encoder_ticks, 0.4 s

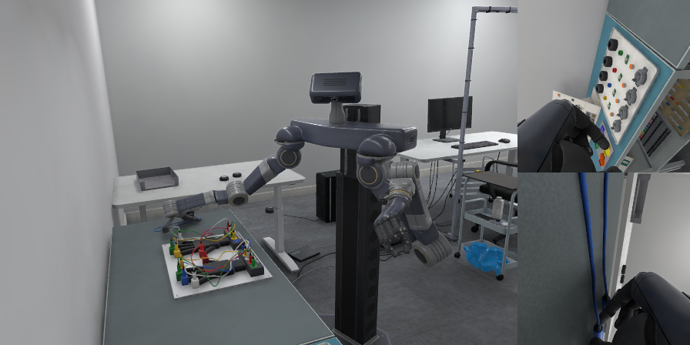R joints 49 56 -37 26 -29 -102 44, 306 -654 770, -83 8 -56, -12 -99 3, 7, tips 13 31 124, 15 63 125, 6 44 75, -10 41 66, -21 39 60. L joints 96 43 -39 136 51 -104 -41, 320 447 995, 20 61 -77, -95 31 0, 11, tips 15 -28 124, 15 -66 126, 6 -43 74, -10 -40 66, -22 -39 60. Torso joints 501. Base. Camera 1158 919 1451, -61 -76 -25, -77 63 -4
2608,2690,1621,2338,1717,884,2546,7,13,31,124,15,63,125,6,44,75,-10,41,66,-21,39,60,3139,2542,1608,3597,2627,867,1581,11,15,-28,124,15,-66,126,6,-43,74,-10,-40,66,-22,-39,60,501,0,0,2048

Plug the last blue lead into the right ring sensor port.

2608,2688,1622,2336,1719,888,2549,4,15,34,124,16,59,126,6,44,75,-10,41,66,-21,39,59,3137,2545,1608,3598,2627,865,1584,11,15,-29,124,15,-66,126,6,-43,74,-10,-40,66,-21,-39,59,500,0,0,2048
